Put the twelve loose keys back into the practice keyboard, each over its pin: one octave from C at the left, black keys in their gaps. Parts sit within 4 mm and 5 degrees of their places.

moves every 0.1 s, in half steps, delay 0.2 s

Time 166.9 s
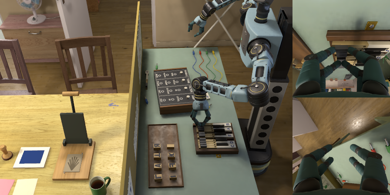C542 R574782738458589517573544447042t519471631i519529631m481529631r481471631e668718755 L560799527501590455600498498026t519522630i519479631m481493627r481508627e617730505

hold
hold
L503500499t500491498i500513496
Lt500496499i500506498
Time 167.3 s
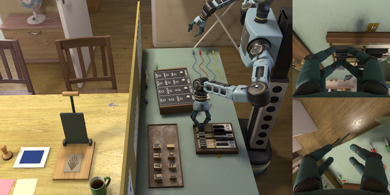C542 R574782738458589517573544447042t519471631i519529631m481529631r481471631e668718755 L561800527500590456600499498026t519522630i519479631m481493627r481508627e618730505

Lt500501500i500499500
Lt500503500i500498500m500497500r500503500
Lt500505500i500496500m500495501r500505501
Lt500504500i500496500m500495501r500505501
Lt500502500i500497500m500490502r500509502
Lm500488502r500511502
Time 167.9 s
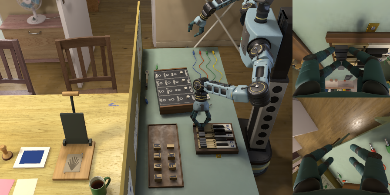C542 R574782738458589517573544447042t519471631i519529631m481529631r481471631e668718755 L561801527500590456600499498034t519526630i519476631m481490627r481511627e618730505

Lt500500501i500498500m500488503r500512503
L500492500t500502500i500497500m500489502r500511502
L499484502t500502501m500492502
L495468509502496501500r500505501
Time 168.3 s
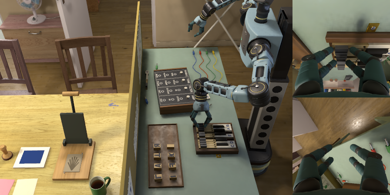C542 R574782738458589517573544447042t519471631i519529631m481529631r481471631e668718755 L561801527500590456600499498037t519527630i519474631m481479629r481521629e618730505

L488452519506490500500
L477440538512482502500
L464434555519474501500m500499500e458504514
L453440572525466503500
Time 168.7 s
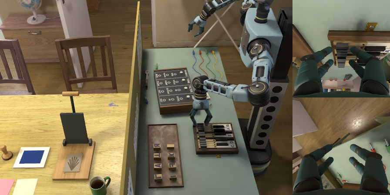C542 R575782738458589517573544447042t519471631i519529631m481529631r481471631e668718755 L559795529501590457600499501042t519529631i519471631m481472631r481529631e617730506

L445450582528462504500
L441466587529460507500
L441482589529460507500
L440492591529460509500
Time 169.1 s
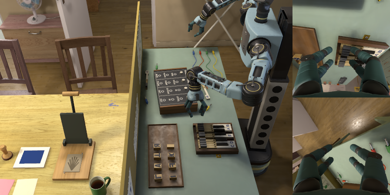C542 R574782738458589517573544447042t519471631i519529631m481529631r481471631e668717755 L552787540506595470598500518042t519529631i519471631m481471631r481529631e607732510

L439500592528460511500
L439502592529458513500
L437502592528458515500
L437500592528458517500
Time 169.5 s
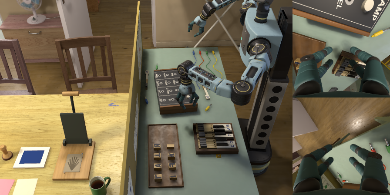C542 R574782738458589517573544447042t519471631i519529631m481529631r481471631e668717755 L542785555507599486592499540042t519529631i519471631m481471631r481529631e598736516

L437500592527460519500
L435500591526460521500
L436500589524460522500
L436500589523458524500
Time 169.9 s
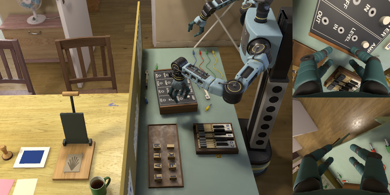C542 R574782738458589517573544447042t519471631i519529631m481529631r481471631e668717755 L532786570500600502580499559042t519529631i519471631m481471631r481529631e591739523

L434498588522458526500
L434498588520458527500e468514544
L434498588520460527500
L434496588517460528500
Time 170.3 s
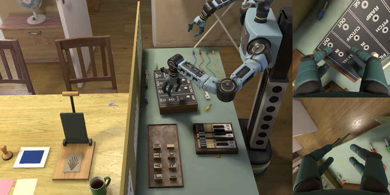C542 R574782738458589517573544447042t519471631i519529631m481529631r481471631e668717755 L522786582488599511567500574042t519529631i519471631m481471631r481529631e587742528

L434494588516460530500
L435494586514458531500
L435494586514458531500
L433498586511458532500
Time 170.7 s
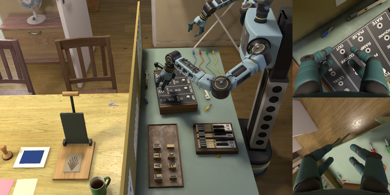C542 R574782738458589517573544447042t519471631i519529631m481529631r481471631e668717754 L510785598470594516547500589042t519529631i519471631m481471631r481529631e581744538

L433502586511460532500
L436516583507460533500
L440530580505462532500
L448544570504466529500e487516589
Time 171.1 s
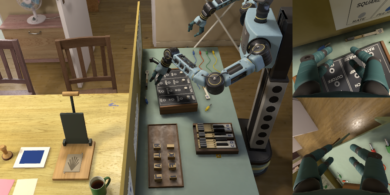C542 R574782738458589517573544447042t519471631i519529631m481529631r481471631e668717754 L500785610455588513528500596042t519529631i519471631m481471631r481529631e577746547

L460552555503472525500
L473548537502482518500
L486538520499490513500
L493524506
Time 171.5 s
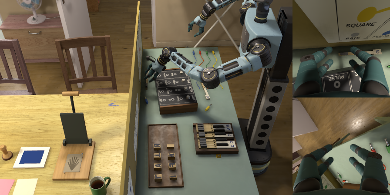C542 R574782738458589517573544447042t519471631i519529631m481529631r481471631e668717754 L491790622441580505509500600042t519529631i519471631m481471631r481529631e574749562

hold
hold
hold
hold
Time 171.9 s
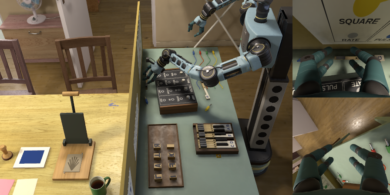C542 R574782738458589517573544447042t519471631i519529631m481529631r481471631e668717754 L488795625437577502504500600042t519529631i519471631m481471631r481529631e575751566

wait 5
L501498496
hold
hold
hold
L501506498
L499512497
L494522498
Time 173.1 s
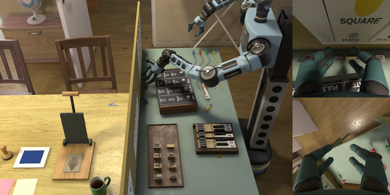C542 R574782738458589517573544447042t519471631i519529631m481529631r481471631e668717755 L488796624436577502504501600042t519529631i519471631m481471631r481529631e575751566

L491526496
L489530496
L490530498502498501500
L492526499
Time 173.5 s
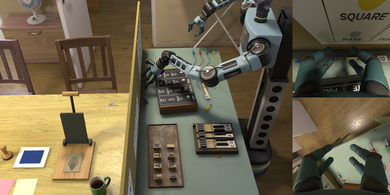C542 R574782738458589517573544447042t519471631i519529631m481529631r481471631e668717755 L487798624436577502504501600042t519529631i519471631m481471631r481529631e575751567

L494520498
L497514497500500500500
L499510497t500493500i500505500m500506500r500494500
L501506498t500488500i500511500m500512500r500488500
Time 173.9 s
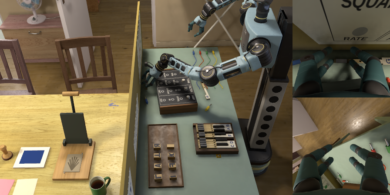C542 R574782738458589517573544447042t519471631i519529631m481529631r481471631e668717754 L485803624436577502503500600042t519529631i519471631m481471631r481529631e575753570

Lt500498500i500502500m500502500r500498500
Lt500495498i500508498m500508498r500492498
Lt500493497i500512497m500513496r500487496
Lt500490497i500515496m500516495r500484495
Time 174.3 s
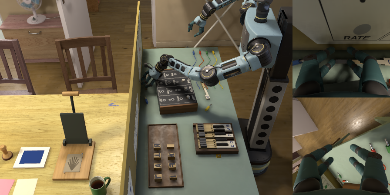C542 R574782738458589517573544447042t519471631i519529631m481529631r481471631e668717754 L485804624436577502503500600027t519521632i519478631m481477631r481523631e575753571

hold
Li500505498
hold
L503492497
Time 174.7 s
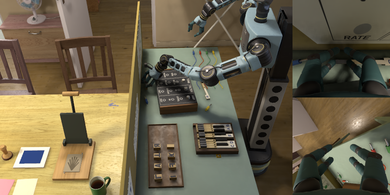C542 R574782738458589517573544447042t519471631i519529631m481529631r481471631e668717754 L485805624436577502503500600007t519513628i519490627m481479631r481521631e575753571

L505484498
L510472497
L513464499
L516460498
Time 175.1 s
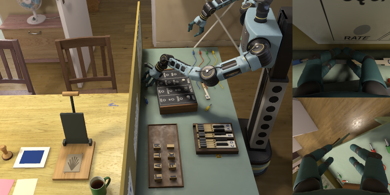C542 R574782738458589517573544447042t519471631i519529631m481529631r481471631e668717754 L485803624436577502503500600004t519512628i519492627m481479631r481521631e575753570

L516460498e494486483
L511472498
L507484498
hold
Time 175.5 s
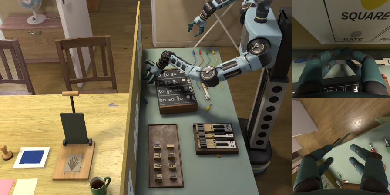C542 R574782738458589517573544447042t519471631i519529631m481529631r481471631e668717754 L488798624436577502504500600004t519512628i519492627m481479631r481521631e575752567

hold
hold
L503488497
L503478497
L504460495
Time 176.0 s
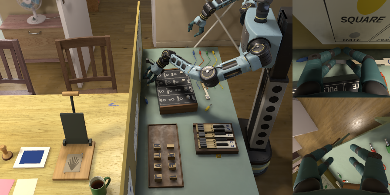C542 R574782738458589517573544447042t519471631i519529631m481529631r481471631e668717754 L488796624436577502503500600004t519512628i519492627m481479631r481521631e575751566

L508444490500504500500
L519432473500512500500
L532430450500520500500
L551436423500532500500e524486381
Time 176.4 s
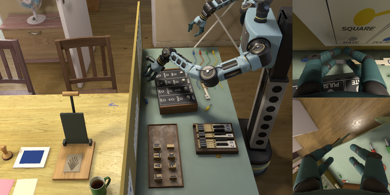C542 R574782738458589517573544447042t519471631i519529631m481529631r481471631e668717754 L488790624436577503504500600004t519512628i519492627m481479631r481521631e574749565

L564448400501540498500e543484354
L576466385501546498500e562482342
L580480379501550498500
L584492376501552498500
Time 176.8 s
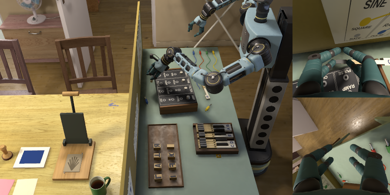C542 R574782738458589516573544447042t519471631i519529631m481529631r481471631e668717754 L496781612438577513521500598004t519512628i519492626m481479631r481521631e577747549

L586496376501554498500
L586500375501554498500
L586500375501552498500
L584500376501552498500
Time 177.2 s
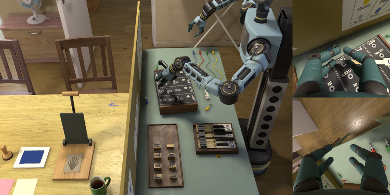C542 R574782738458589516573544447042t519471631i519529631m481529631r481471631e668717754 L509779594444577530547500588004t519512628i519492626m481479631r481521631e590744525

L584500376501552498500
L584500376501552498500
L584498376502552501500
L584498376502552501500
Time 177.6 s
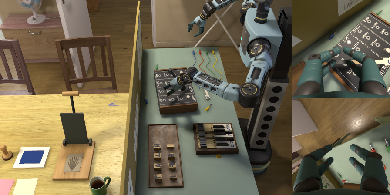C542 R574782738458589517573544447042t519471631i519529631m481529631r481471631e668717755 L522780575455578544570499572004t519512628i519492626m481479631r481521631e609735510

L582496375502554501500
L584496376501554498500
L584498376501554498500
L584502376501552498500
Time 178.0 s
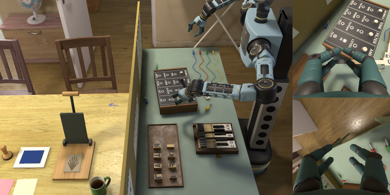C542 R575782737458589517573544447042t519471631i519529631m481529631r481471631e668717755 L535780556469577555587499549004t519512628i519492626m481479631r481521631e623724504

L584510376503552499500
L582526379503552499500
L578540384501550498500
L567552403501542498500
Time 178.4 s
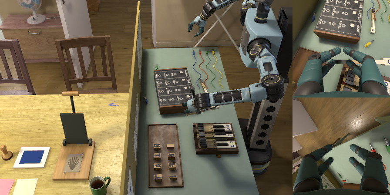C542 R574782737458589517573544447042t519471631i519529631m481529631r481471631e668717755 L548780537486577562597499523004t519512628i519492626m481479631r481521631e630718503

L553556424498532499500
L536548450498522499500
L523538473
hold
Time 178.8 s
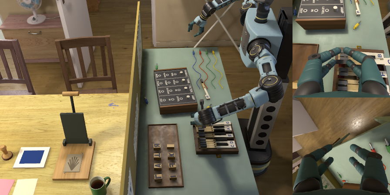C542 R574782737458589517573544447042t519471631i519529631m481529631r481471631e668718755 L559789521501577564600499500004t519512628i519492626m481479631r481521631e628720503

L506510496
hold
hold
hold
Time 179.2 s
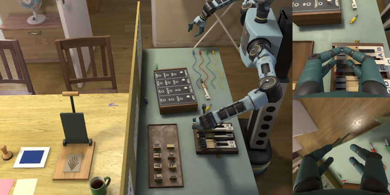C542 R574782737458589517573544447042t519471631i519529631m481529631r481471631e668717755 L560792519503577564600498498004t519512628i519492626m481479631r481521631e627721503

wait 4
L503498503
hold
hold
L501498503
hold
hold
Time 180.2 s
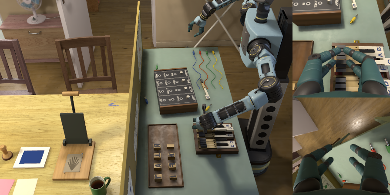C542 R574782737458589517573544447042t519471631i519529631m481529631r481471631e668717755 L561792520503577563600498498004t519512628i519492626m481479631r481521631e628720503

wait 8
L502500501501500498500
L500504500
L500508500501500496500
L500512500
L502514501501500496500
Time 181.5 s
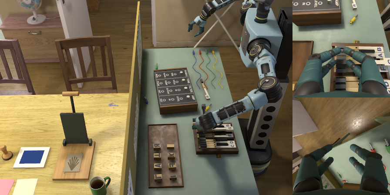C542 R574782737458589517573544447042t519471631i519529631m481529631r481471631e668717755 L560792520503577564600497498004t519512628i519492626m481479631r481521631e627721503

L502514501
L502514501
L502514501
L502514501
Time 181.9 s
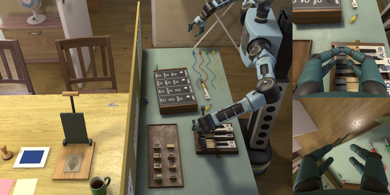C542 R574782737458589517573544447042t519471631i519529631m481529631r481471631e668717755 L560794520505576564600496498004t519512628i519492626m481479631r481521631e626723503

L502514501
L502514501
L502512501499500502500
L502512501499500504500
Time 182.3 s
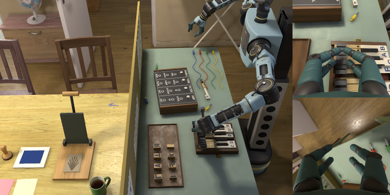C542 R574782737458589517573544447042t519471631i519529631m481529631r481471631e668717755 L560797520505576564600496498004t519512628i519492626m481479631r481521631e625724503

L504512500500500506500
hold
hold
hold
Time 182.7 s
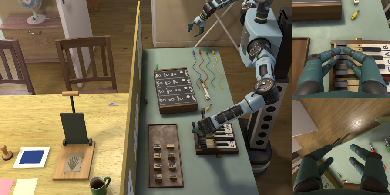C542 R574782737458589517573544447042t519471631i519529631m481529631r481471631e668717755 L560799520503577564600498498004t519512628i519492626m481479631r481521631e625724503

L502500501
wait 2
Lt500501500i500499501m500513496r500487496
Lt500506502i500493503m500507498r500493498
Lt500512503i500485504m500498500r500502500
Lt500513502i500483503m500494500r500506500
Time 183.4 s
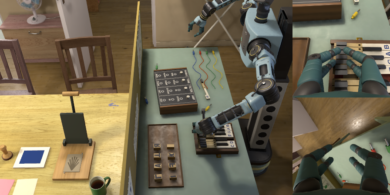C542 R574782737458589517573544447042t519471631i519529631m481529631r481471631e668718755 L560799520503577564600498498007t519514629i519490628m481479631r481521631e625724503

L502500501i500487502m500494500r500506500
Lt500505500
Lm500498500r500502500
hold
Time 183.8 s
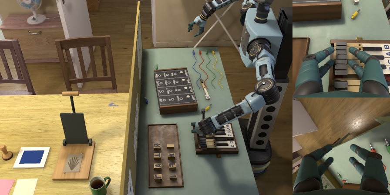C542 R574782737458589517573544447042t519471631i519529631m481529631r481471631e668718755 L560800520503577564600498498035t519526631i519475631m481473631r481527631e625724503

L502496501t500502500i500497500m500498500r500502500
L502488501
L503476508497502501500
L506458519494506500500
L507448539489514500500
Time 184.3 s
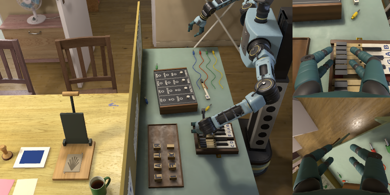C542 R574782737458589517573544447042t519471631i519529631m481529631r481471631e668717755 L560799520503577564600498498041t519529631i519471631m481471631r481529631e625724503

L511444562482522502500
L514450582477530504500
L517466596474536505500
L518482603472538506500
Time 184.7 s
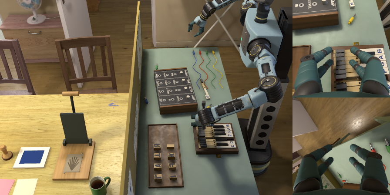C542 R574782737458589517573544447042t519471631i519529631m481529631r481471631e668718755 L562791527508582557599498488042t519529631i519471631m481471631r481529631e629719503

L519494608471540508500
L519498608470540510500
L518500610472540513500
L516500609471540515500
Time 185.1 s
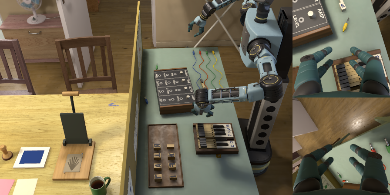C542 R574782737458589517573544447042t519471631i519529631m481529631r481471631e668718755 L565789544515590540594498467042t519529631i519471631m481471631r481529631e627719503

L516502609473540515500
L516502609474540518500
L514500608476540519500e431558523
L514498608477540521500
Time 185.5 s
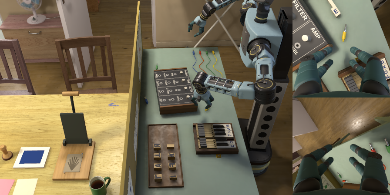C542 R574782738458589517573544447042t519471631i519529631m481529631r481471631e668718755 L567790558516596524586498450042t519529631i519471631m481471631r481529631e623724504

L514498608477540521500
L514498608476540523500
L514498610478540524500
L514498610480540524500
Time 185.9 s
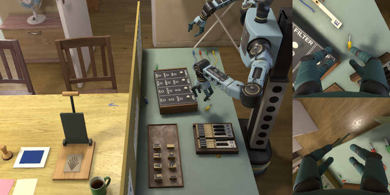C542 R574782738458589517573544447042t519471631i519529631m481529631r481471631e668717755 L569790575509599508573499432042t519529631i519471631m481471631r481529631e611734508

L513496612484540526500
L513496612485540528500e411542599
L515494613485540528500e409516604
L515494613487540529500e411494610
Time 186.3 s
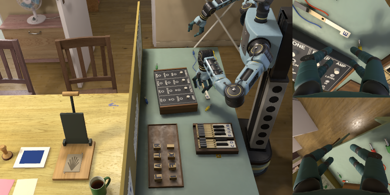C542 R574782738458589517573544447042t519471631i519529631m481529631r481471631e668717755 L570790592496600496557499418042t519529631i519471631m481471631r481529631e596744520

L515494613489542530500e415472611
L514500610490542531500e424460615
L513508606491540529500e435454614
L512520597494536528500e452468608
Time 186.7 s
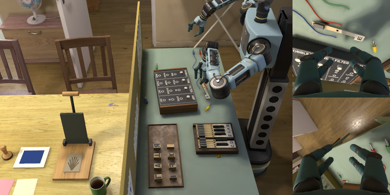C542 R574782738458589517573544447042t519471631i519529631m481529631r481471631e668717755 L572789610479597491537500407042t519529631i519471631m481471631r481529631e582746537

L512532582496530522500
L510538559498522516500
L507536537500514511500
L504526517
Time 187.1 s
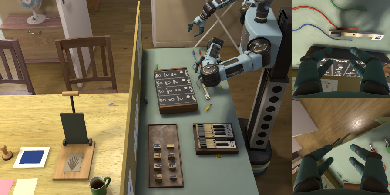C542 R575782738458589517573544447042t519471631i519529631m481529631r481471631e668717755 L573793627462592493518499402042t519529631i519471631m481471631r481529631e572741558

L502514505501504503500
L502506501
hold
hold
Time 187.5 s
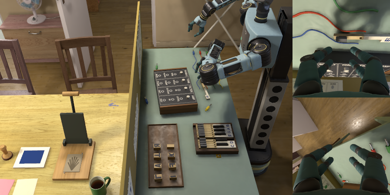C542 R574782738458589517573544447042t519471631i519529631m481529631r481471631e668717755 L573796629460591494514500401042t519529631i519471631m481471631r481529631e572742560

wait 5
L501500496
hold
hold
L501500496
hold
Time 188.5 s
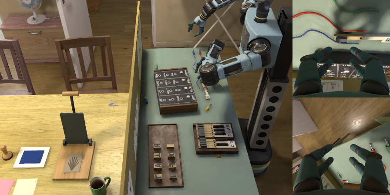C542 R574782738458589517573544447042t519471631i519529631m481529631r481471631e668717755 L573797629460591494514500401042t519529631i519471631m481471631r481529631e572742560

hold
L503510497
L503522497
L503534497
L501540498
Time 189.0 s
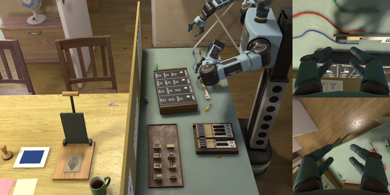C542 R574782738458589517573544447042t519471631i519529631m481529631r481471631e668717755 L573798629460591494514500401042t519529631i519471631m481471631r481529631e572743559

L501536498
L501530498t500495500i500506500m500505500r500495500
L501520498t500489500i500512500m500511500r500489500
Lt500489500i500512500m500511500r500489500
